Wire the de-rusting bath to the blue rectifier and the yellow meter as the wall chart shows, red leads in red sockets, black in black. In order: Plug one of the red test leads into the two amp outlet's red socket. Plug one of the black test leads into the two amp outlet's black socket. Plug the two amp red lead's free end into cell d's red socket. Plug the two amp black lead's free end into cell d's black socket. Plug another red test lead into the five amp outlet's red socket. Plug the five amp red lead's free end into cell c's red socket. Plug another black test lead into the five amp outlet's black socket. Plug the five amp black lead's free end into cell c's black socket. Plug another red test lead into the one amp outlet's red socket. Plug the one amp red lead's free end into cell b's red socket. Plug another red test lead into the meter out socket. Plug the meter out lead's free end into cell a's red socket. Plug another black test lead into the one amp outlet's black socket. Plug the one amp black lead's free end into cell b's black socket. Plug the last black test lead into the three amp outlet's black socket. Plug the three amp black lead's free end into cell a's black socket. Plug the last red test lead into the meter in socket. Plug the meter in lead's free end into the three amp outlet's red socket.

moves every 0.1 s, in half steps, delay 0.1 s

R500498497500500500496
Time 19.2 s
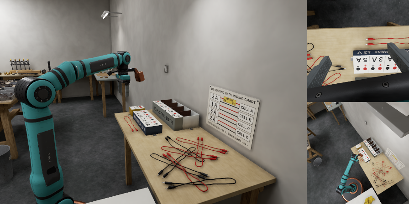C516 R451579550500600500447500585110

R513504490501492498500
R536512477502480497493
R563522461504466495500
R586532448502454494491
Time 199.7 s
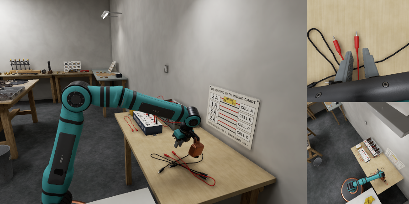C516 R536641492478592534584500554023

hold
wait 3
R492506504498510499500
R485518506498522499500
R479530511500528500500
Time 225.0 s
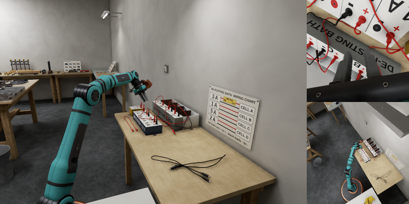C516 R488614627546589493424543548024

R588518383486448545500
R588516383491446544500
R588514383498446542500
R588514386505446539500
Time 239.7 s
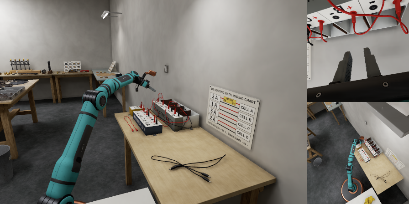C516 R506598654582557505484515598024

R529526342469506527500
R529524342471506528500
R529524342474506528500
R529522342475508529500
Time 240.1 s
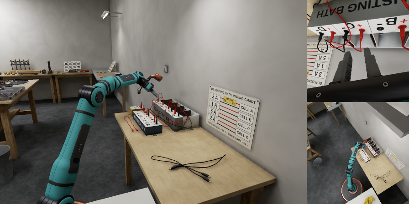C516 R512604625571569490484531594024

R529522342477508530500
R529522345478508531500
R527522344481508531500
R527522344483508532500
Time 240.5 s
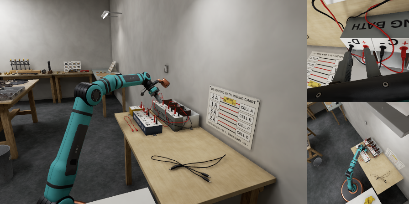C516 R517609596556579476481541589024

R527522344484508533500
R527522344486508535500
R526522346489508534500
R526520346491508534500
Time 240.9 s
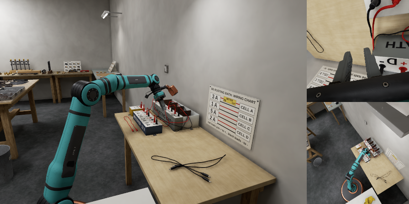C516 R523614564534587465475545586024

R528520347493510535500
R528522347496510535500
R526520348500510536500
R525520350502510537500
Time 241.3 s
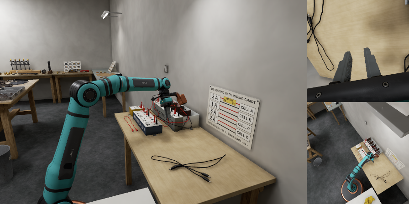C516 R527618539514591461471541586024

R525520350503510535500
R527520351506512535500
R526518353510512533500
R526518353513512533497
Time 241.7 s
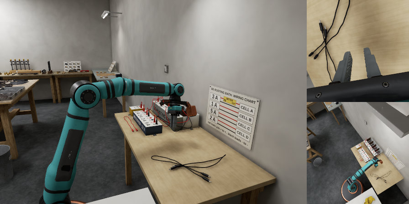C516 R533623508487593465468529590024

R524520354514512531500
R526520356517512531500
R524522359518512529500
R519530365520510526500
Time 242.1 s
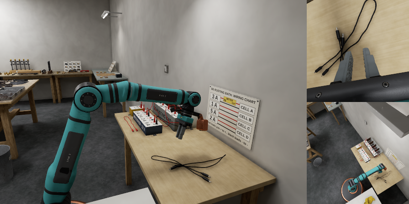C516 R537627484468592476471515594021

R503548388517508521500
R487562416515506514500
R475562450
R476548476503502502500
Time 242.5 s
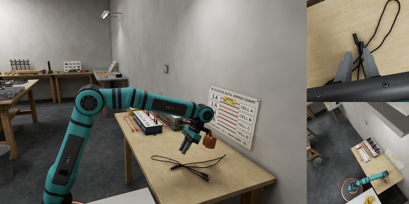C516 R538636464456589488475500597021

R483526492
hold
R497500500
hold
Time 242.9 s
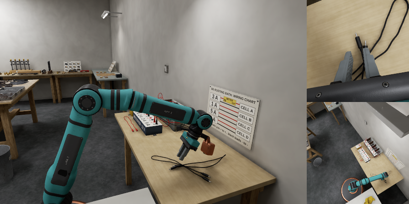C516 R535642462455589489475499597021

hold
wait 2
R498498503
R496498505
hold
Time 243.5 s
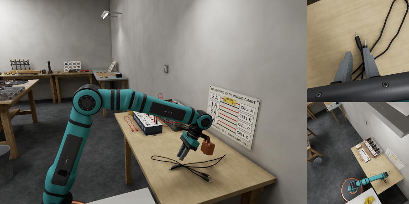C516 R535642462455589489475500597021

hold
hold
R488502499503494487500
R481508498507488475500
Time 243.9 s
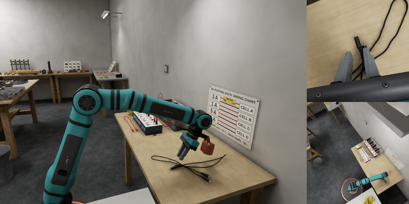C516 R535642462457590489474500597021

R471514495509484469500
R472526494509484469500
R476540494506488479500
R481548495504494488500
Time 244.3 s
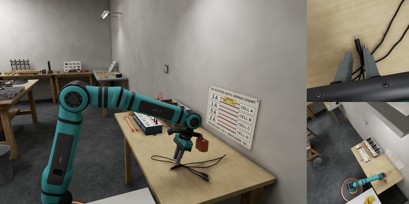C516 R530647461475596490465500594021

R485548496501498496500
R486542495
R490524497
hold
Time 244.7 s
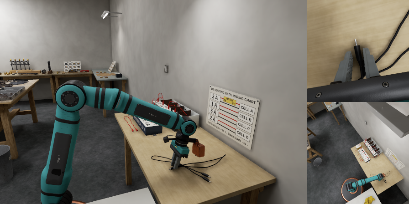C516 R528655460477597491464500593021

hold
R499498502500500500479
hold
hold
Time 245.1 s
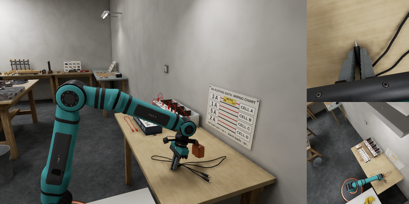C516 R528655460477597491464500593011

R497498500
hold
hold
hold
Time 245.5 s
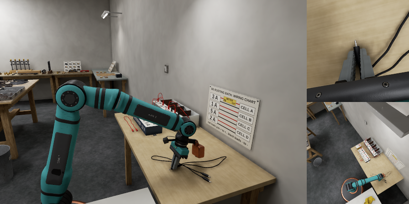C516 R528655460477597491464500593011

R499474502500500497500
R502444501499500494500
R505404504500500487500
R511380506500502480500
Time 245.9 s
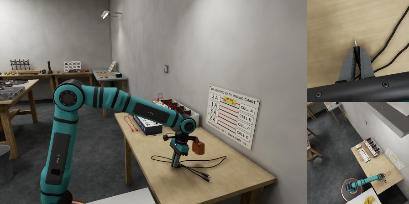C516 R528649461479597490464501593011

R521362509500504470500
R527352511501506460500
R531348512502506456500
R533346513504506452500
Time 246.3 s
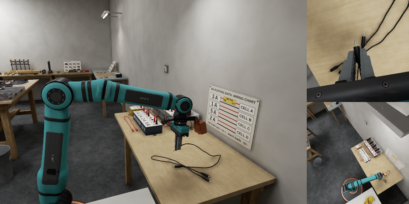C516 R533624462499600491468508594011

R535346514504506452500
R535346514504508452500
R532344515506508454500
R530344513507506455500
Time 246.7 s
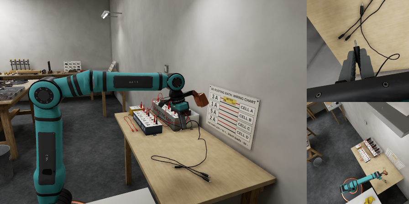C516 R540595465528596493475514596011

R529342512507506455500
R527342511507506455500
R525342510509506456500
R521340509509506456500
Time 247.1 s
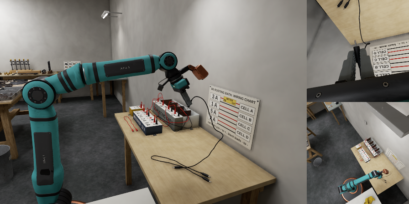C516 R545566467554584496484515597011

R519340508510506457500
R517338508510506457500
R515338507512506459500
R514338505512506459500
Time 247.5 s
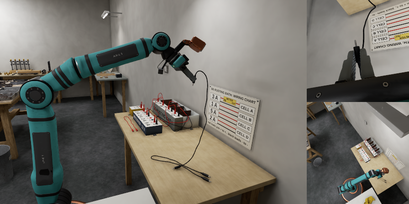C516 R549532469576565498492511599011

R512338504512504459500
R510340503512504459500
R508350503512504461500
R506366502511504466500
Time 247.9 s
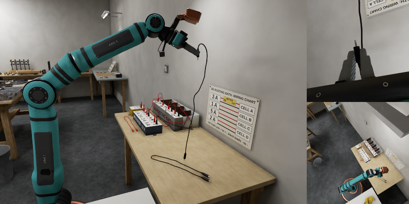C516 R551506469589546500497506600011

R503398502508502473500
R502428501506500479500
R502462501
hold
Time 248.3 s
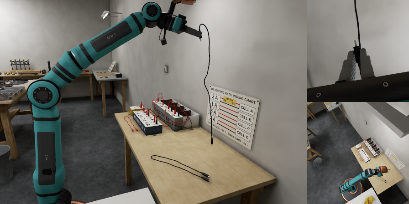C516 R552487470595531501498501600011

hold
R498498499
hold
hold
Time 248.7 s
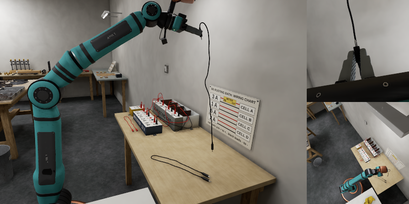C516 R552487470595531501498501600011

hold
hold
R496498499
hold
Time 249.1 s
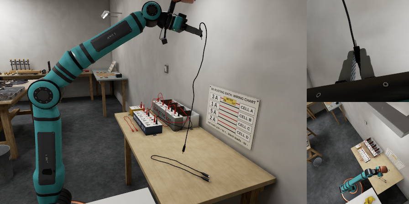C516 R552487470595531501498501600011

hold
hold
hold
hold
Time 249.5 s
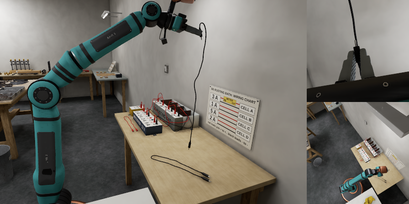C516 R552487469595531501498501600011

hold
hold
hold
hold
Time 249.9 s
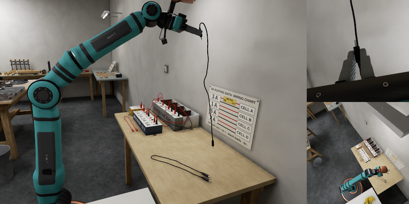C516 R552487469595531501498501600011

hold
hold
hold
hold
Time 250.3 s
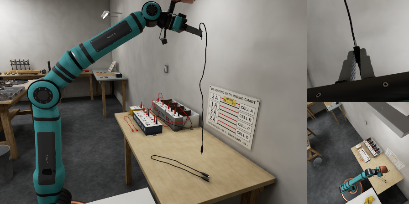C516 R552487469595531501498501600011

hold
hold
hold
hold
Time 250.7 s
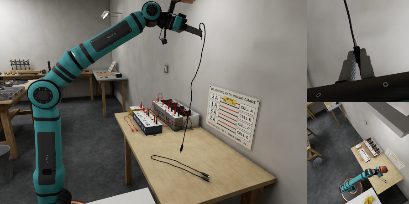C516 R552487469595531501498501600011

hold
hold
hold
hold
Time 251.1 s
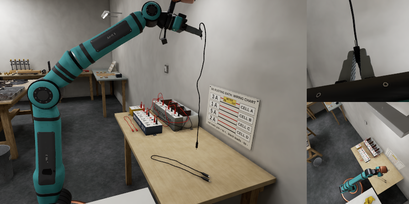C516 R552487469595531501498501600011

hold
hold
hold
hold
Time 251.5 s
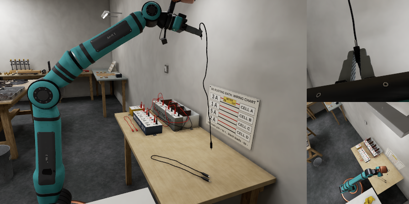C516 R552487469595531501498501600011

hold
hold
hold
hold
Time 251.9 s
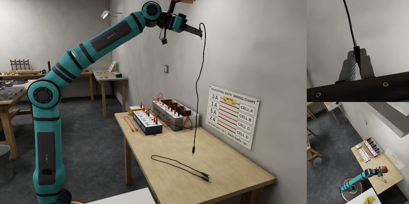C516 R552487469595531501498501600011

hold
hold
hold
hold
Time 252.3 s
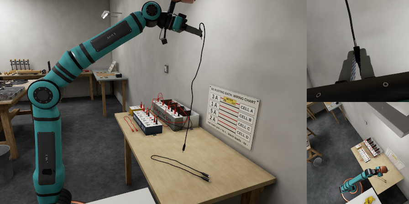C516 R552487469595531501498501600011

R505504519
R512510540
R519514558
R518514562
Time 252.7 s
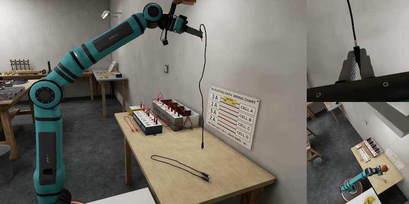C516 R554489474595531501498501600011

R518514562
R519514560502498501500
R519514560
R519514560
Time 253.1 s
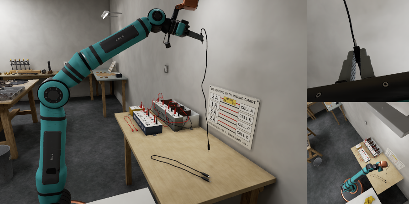C516 R559492487595532502498500600011

R517520566500500500500
R513522571
R506530581502500501500
R500540588502500504500
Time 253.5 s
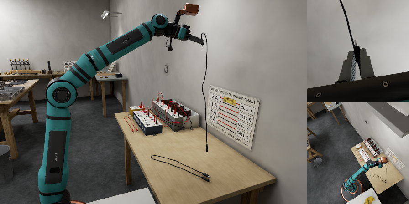C516 R562497500595532502498500600011

R487554599502498507500
R472566605503498510500
R457580611503498510500
R446586612503498512500
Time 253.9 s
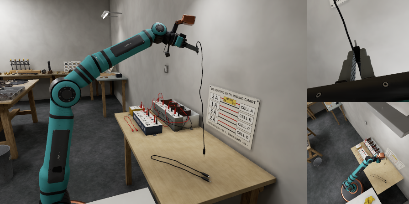C516 R558509520593537503498498600011

R442590614502496514500
R440590613502496514500
R441592611501498511500
R441592611500500510500
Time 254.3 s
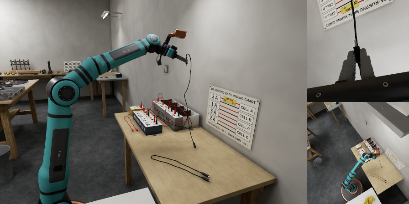C516 R547527541590544505496497600011

R441590611500500510500
R443590613500498510500
R443590613
R443590613499500504500
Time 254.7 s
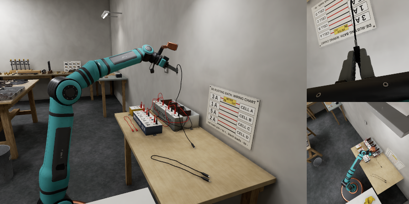C516 R538542560588548505496497600011

R441590611499502504500
R443588610499502504500
R443590610
R443588610499502502500
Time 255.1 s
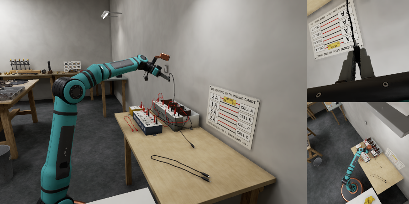C516 R528560582587550503497498600011

R443588610
R442588607500502500500
R437588603500502497500
R430590600
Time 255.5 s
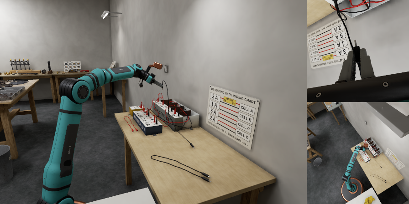C516 R517577603587550502499498600011

R420590593498502496500
R414590585498500496500
R407588574499500494500
R403590566499498494500
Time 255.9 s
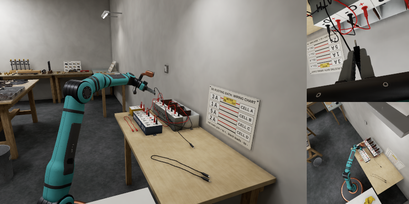C516 R502594621588547500500500600011

R411596553499498494500
R427602542
R453602524500500497500
R473600515
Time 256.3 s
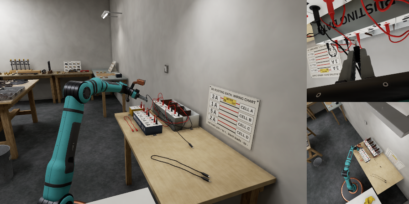C516 R486613631590544501499500600011

R490582503
R496558499
R498530496
R500512497
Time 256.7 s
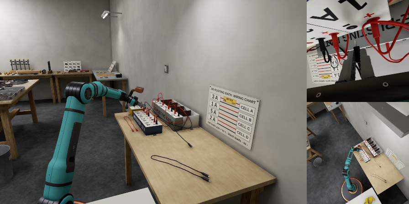C516 R484628632590543501499500600011

R500500497
hold
hold
hold
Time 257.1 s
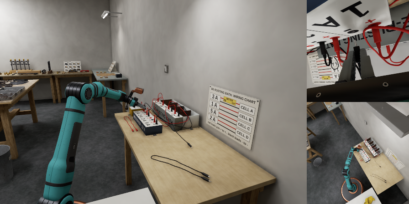C516 R484629632590544501499500600011

hold
R501494496
hold
hold
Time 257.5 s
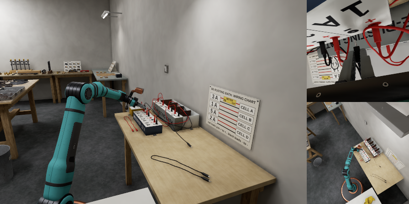C516 R484629632590544501499500600011

hold
hold
hold
hold
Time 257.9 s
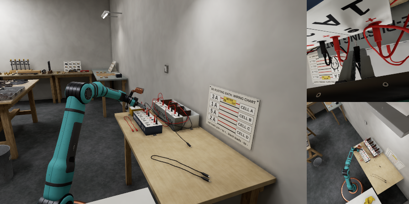C516 R484629632590544501499500600011

R501502498500498513500
R504508498500498523500
R504512498501500521500
R502514497
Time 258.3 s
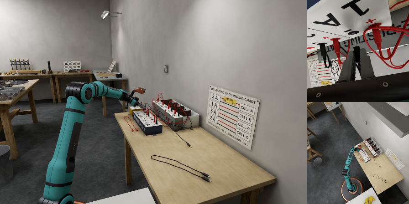C516 R485630632586551501498500600011

R500514497
R500510497
R500508497
R500506497
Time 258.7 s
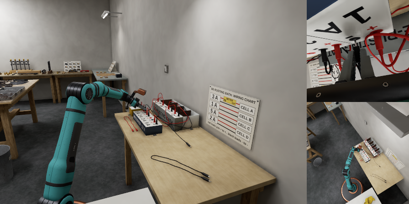C516 R485633632584553501499500600011

hold
R500502497
hold
hold
